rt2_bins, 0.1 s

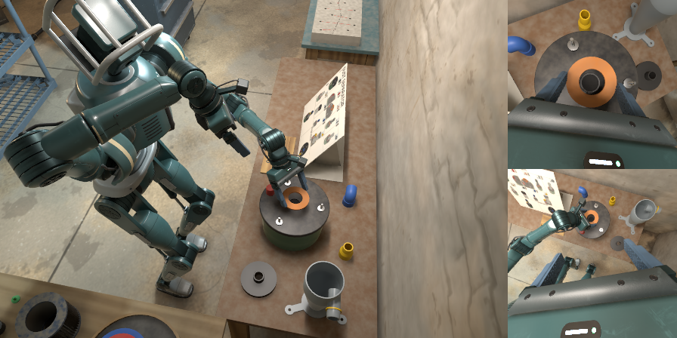R 408 -147 554, 38 22 -90, 51 -86 0, 110. L 559 -41 185, 42 -31 -85, -60 -80 -1, 88. Base. Camera 582 -741 1198, -14 60 -78, 98 20 -1

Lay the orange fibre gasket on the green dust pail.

0 128 128 128 128 128 128 0 128 128 128 128 128 128 62 128 128 128
